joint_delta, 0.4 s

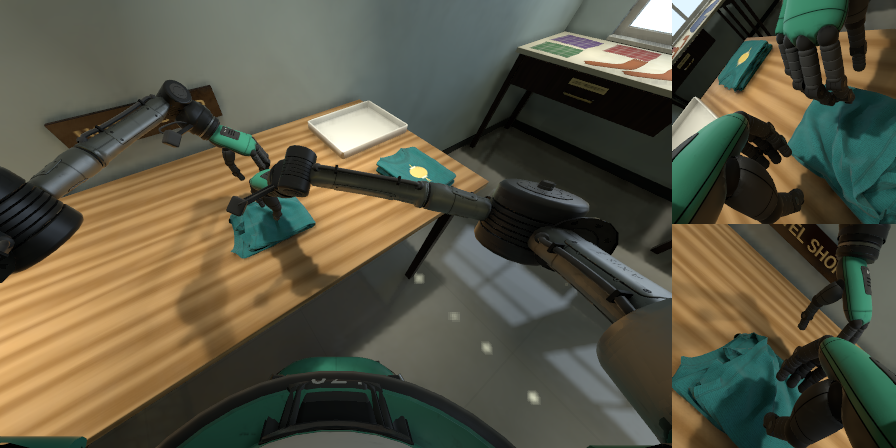R joints 71 13 -82 94 39 -58 44, 473 161 907, 7 10 -99, 73 67 12, 37, tips 15 21 124, 21 73 125, 4 73 126, -13 73 122, -27 75 110. L joints 74 38 -66 53 107 -80 -77, 590 233 910, -1 -1 -100, -9 100 0, 37, tips 15 -21 124, 21 -73 125, 4 -73 125, -13 -74 122, -28 -76 109. Torso joints 277. Base. Head 0 48. Camera 117 0 1323, 60 0 -80, 0 -100 0

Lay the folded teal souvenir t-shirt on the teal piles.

R483500516524423384648503t500499500i500502500m500501500r500502500l500502500 L509475498473495499508504t500501500i500498500m500499500r500499500l500498500 B500500500
